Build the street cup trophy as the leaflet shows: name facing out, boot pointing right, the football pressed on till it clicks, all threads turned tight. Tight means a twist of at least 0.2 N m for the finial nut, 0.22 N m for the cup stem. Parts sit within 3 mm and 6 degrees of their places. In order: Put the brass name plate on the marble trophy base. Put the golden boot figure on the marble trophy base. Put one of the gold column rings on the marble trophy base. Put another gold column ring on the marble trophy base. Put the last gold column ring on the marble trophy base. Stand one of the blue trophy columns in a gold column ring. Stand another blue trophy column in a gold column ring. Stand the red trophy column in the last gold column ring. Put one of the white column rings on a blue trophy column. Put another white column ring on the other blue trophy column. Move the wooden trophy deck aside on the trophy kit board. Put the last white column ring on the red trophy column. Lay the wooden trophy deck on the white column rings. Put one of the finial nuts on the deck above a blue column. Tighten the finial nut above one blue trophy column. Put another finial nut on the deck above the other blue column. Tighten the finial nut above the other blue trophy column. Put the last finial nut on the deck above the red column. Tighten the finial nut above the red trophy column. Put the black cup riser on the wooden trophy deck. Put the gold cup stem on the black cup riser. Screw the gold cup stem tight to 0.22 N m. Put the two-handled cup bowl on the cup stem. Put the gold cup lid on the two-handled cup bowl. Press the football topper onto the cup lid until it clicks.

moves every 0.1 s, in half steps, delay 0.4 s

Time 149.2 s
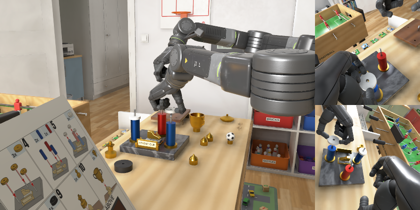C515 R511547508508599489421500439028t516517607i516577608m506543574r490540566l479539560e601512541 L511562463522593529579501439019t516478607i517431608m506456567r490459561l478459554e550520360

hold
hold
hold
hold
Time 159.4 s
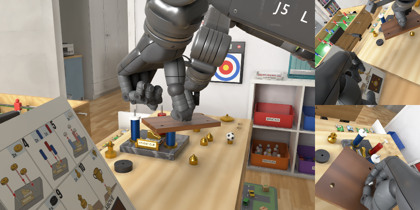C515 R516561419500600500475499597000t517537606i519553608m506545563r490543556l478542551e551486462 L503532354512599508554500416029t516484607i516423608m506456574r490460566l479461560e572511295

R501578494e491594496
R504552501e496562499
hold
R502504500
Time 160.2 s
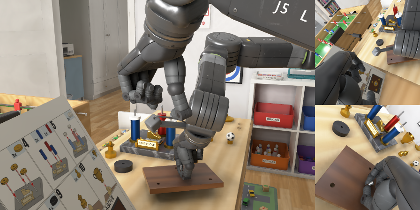C515 R516586407499600500484500599000t517537606i519553608m506545563r490543556l478542551e546515452 L503532354512599508554500416029t516484607i516423608m506456574r490460566l479461560e572511295

R501496504
R501496506
hold
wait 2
R505512503510502500500i505479482e502524482
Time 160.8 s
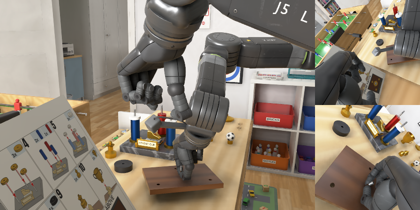C515 R516586408499600500483500599000t517537606i519553608m506545563r490543556l478542551e546515452 L503532354512599508554500416029t516484607i516423608m506456574r490460566l479461560e572511295

R507526504518504502500e504544470
R510532502516504501500e506550473
R503520503e505536487
R502512502502500500500e503524497
R502506502e502520500
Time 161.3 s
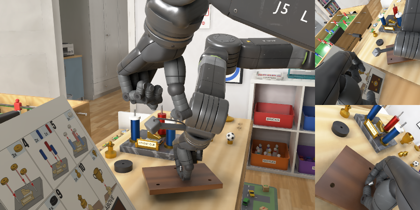C515 R516589408499600506484494599000t517537606i519553608m506545563r490543556l478542551e546519450 L503532354512599508554500416029t516484607i516423608m506456574r490460566l479461560e572511295

R502502502
hold
hold
hold
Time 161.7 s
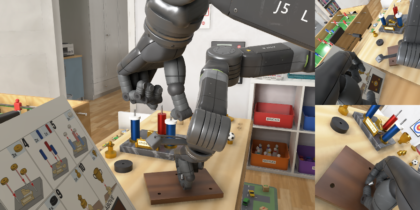C515 R517593408499600509485491598000t517537606i519553608m506545563r490543556l478542551e546525449 L503532354512599508554500416029t516484607i516423608m506456574r490460566l479461560e572511295

R502500502t502511494i503488492
Rt500500501i500499500
Rt500499500i500501500e502512500
Rt500498500i500502500
Rt500498500i500502500
Rt500497500i500503500
Rt500491500i499511499m500499504r500498504l500499503
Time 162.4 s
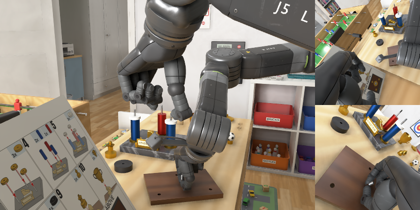C515 R517593408499600509485491598000t517536607i519553609m506545563r490543556l478542551e547526449 L503532354512599508554500416029t516484607i516423608m506456574r490460566l479461560e572511295

Rt500484501i498518499m500498507r500499503
Rt499478500i498519499m500499509r500498507l501498506
Rt497482500i498513500r500500504l500499504
Rt497485499i499505500m500501504r500500504l500500503
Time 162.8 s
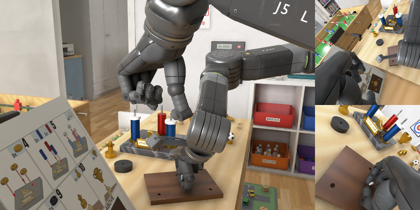C515 R517593409499600509485491598003t517533606i519558608m506544564r490543556l478542551e547527449 L503532354512599508554500416029t516484607i516423608m506456574r490460566l479461560e572511295

Rt499490498r500500502l500500502
Rm500500502r500500502
R504504499t501494498
Rr500500502l501500501
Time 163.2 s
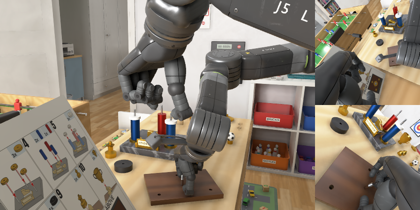C515 R516592409499600509485491599030t515515607i516576608m506543572r490541563l478540557e547526450 L504532355512599508554500416029t516484607i516423608m506456574r490460566l479461560e572511295

R504502499t502495498r500499501
R504490499r500499501
R504466501t503496498l500499501e498474500
R502434509500498500500t502499498e494444509
R501410523500494500500t501504498e494418527
R498404547500488502500t500506498e494416554
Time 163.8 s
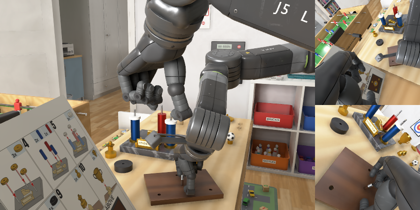C515 R516592409499600509485491599032t514513608i516576608m506543574r490541565l479540559e547526450 L503532354512599508554500416029t516484607i516423608m506456574r490460566l479461560e572511295

R497410571500480502500e498426582
R494424591498476502500e503440605
R494438603498472502500e513448620
R494450609497470503500e523456628
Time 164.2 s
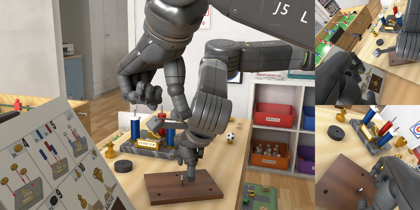C515 R517579411498600509483491598031t517514607i516576608m506543574r490540566l478539560e545513455 L503532354512599508554500416029t516484607i516423608m506456574r490460566l479461560e572511295

R495458614497468503500e534464632
R495466616497468503500e546472635
R494472620498466502500e557478631
R492478619496466501500
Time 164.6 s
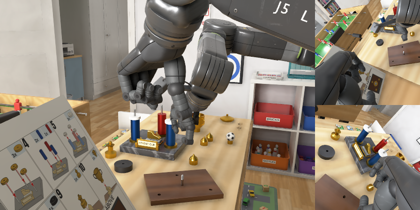C515 R515566428496600507467492594027t516517606i516576608m506543574r490540566l478539560e547502477 L503532355512599508554500416029t516484607i516423608m506456574r490460566l479461560e572511295

R492482619496466501500
R492488619495468503500
R494490620495468503500e598518612
R494496621496466501500e608522604 Le500494500
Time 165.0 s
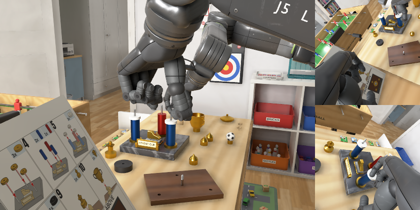C515 R513559453492600502444494583027t516517606i516576608m506543574r490540566l478539560e558497504 L503532354512599508554500416029t516484607i516423608m506456574r490460566l479461560e572511295

R492498619496466501500e611530590
R492500619496466501500e610538575
R494506620496466501500e605542562
R492510619496466501500e598540548
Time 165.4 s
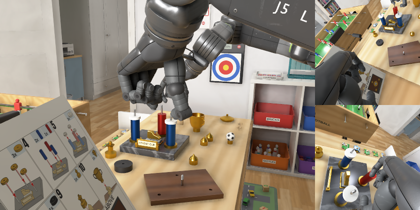C515 R512557473491600497429496570027t516517606i516576608m506543574r490540566l478539560e577501526 L503532355512599508554500416029t516484607i516423608m506456574r490460566l479461560e572511295

R492514619496466501500e588538536
R493518617496466501500e573532524
R493522615498466502500
R493528615498466502500
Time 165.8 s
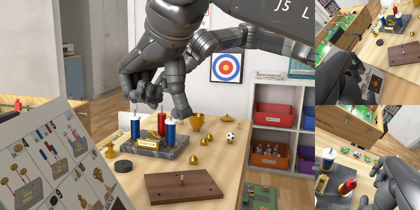C515 R510559499493599492413498550027t516517606i516576608m506543574r490540566l478539560e598508539 L504532355512599507554500416029t516484607i516423608m506456574r490460566l479461560e573510295

R492532613496468501500
R493542607496470499500
R492552603496470499500
R494564593498472500500
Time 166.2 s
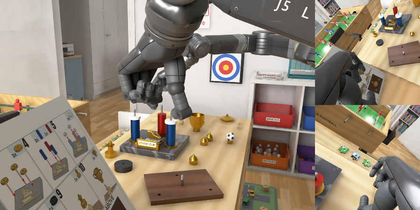C515 R508563519494599488405499532027t516517606i516576608m506543574r490540566l478539560e610514543 L503532355512599507554500416029t516484607i516423608m506456574r490460566l479461560e573510295

R495574579498476500500
R498576557500482500500
R499568534
R501546515502494502500e479506493
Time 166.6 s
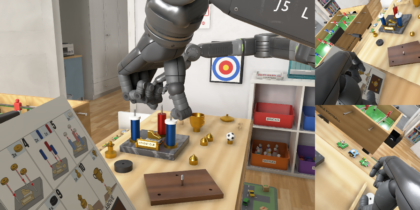C515 R506574542499599483401500510027t516517606i516576608m506543574r490540566l478539560e608515543 L503532355512599507554500416029t516484607i516423608m506456574r490460566l479461560e573510295

R502522502
hold
hold
hold
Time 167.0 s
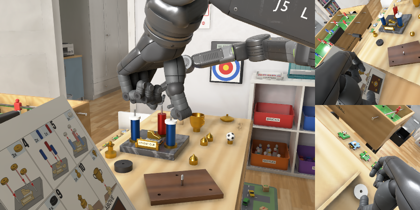C515 R506587550500598483400501502027t516517606i516576608m506543574r490540566l478539560e602518541 L503532355512599507554500416029t516484607i516423608m506456574r490460566l479461560e573510295

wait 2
R501496496
R501494494
R501494494
hold
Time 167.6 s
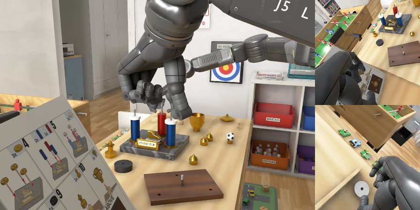C515 R506588551500599483400500501027t516517606i516576608m506543574r490540566l478539560e601517541 L503532355512599507554500416029t516484607i516423608m506456574r490460566l479461560e573510295

hold
R503518497
R503536497
R503538497
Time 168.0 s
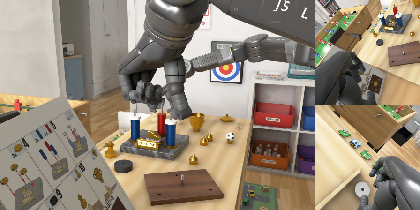C515 R506588550500599483400500501027t516517606i516576608m506543574r490540566l478539560e602517541 L503532355512599507554500416029t516484607i516423608m506456574r490460566l479461560e573510295

R501522496
R501508496
R502504498
hold
hold
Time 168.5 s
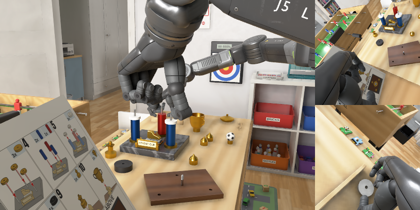C515 R506594550500599483400500501027t516517606i516576608m506543574r490540566l478539560e600519540 L503532355512599507554500416029t516484607i516423608m506456574r490460566l479461560e573510295

hold
R502498498t500503500i500497500
R502500498t500505500i500495500
hold
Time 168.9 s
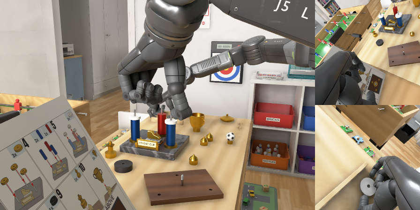C515 R506595550500599483400500501027t516517606i516576608m506543574r490540566l478539560e600519540 L503532355512599507554500416029t516484607i516423608m506456574r490460566l479461560e573510295

R500498498i501495500
R500494498i501495500
R500486498t501502500i501495500
R502466498t500499500i500499500
R503448497t500501499i500498498m500500498r500500498l501501498
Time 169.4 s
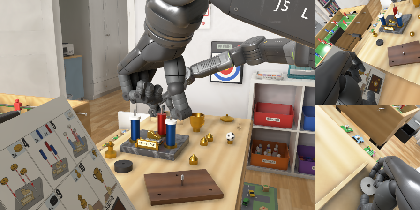C515 R506596550500599483400500501021t516521606i517572608m506543574r490540566l478539560e599520540 L503532355512599507554500416029t516484607i516423608m506456574r490460566l479461560e573510295

R501432484498500500500t500502499m500500497r500500497
R501424469t500505499i500496499m500500497l501500497
R500422445m500500497r500500497l500500498
R500426424500498500500t500503499m500500497r500500497l500500498
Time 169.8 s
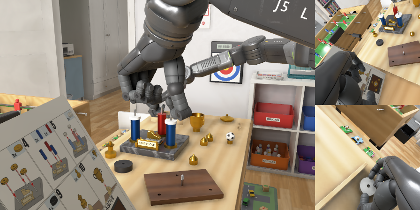C515 R506592550500599483400500501020t517521607i517569608m506543574r490540566l478539560e601518541 L503532355512599507554500416029t516484607i516423608m506456574r490460566l479461560e573510295

R500434408i501495499m500500497l500500498
R500440400m500500497r500500497l501501498
R498446397500498500500e496486501
R498452395500496500500m500500497r500501498l500501498e488482497
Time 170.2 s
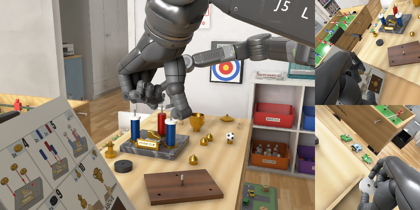C515 R505579543500598482400500501018t517523606i517569608m506543570r490540562l479539556e606515542 L503532355512599507554500416029t516484607i516423608m506456574r490460566l479461560e573510295

R501456394e482480496
R499460391
R499462391500498500500m500501499r499501499l500501499
R499466391500496500500
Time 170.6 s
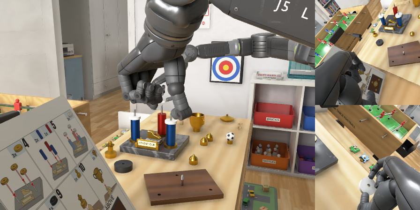C515 R505568524500598483400500500018t517523607i517569608m507543567r490540559l479540554e606513542 L503532355512599507554500416029t516484607i516423608m506456574r490460566l479461560e573510295

R500470398
R499478410498498500500
R502494437498498500500
R502508464
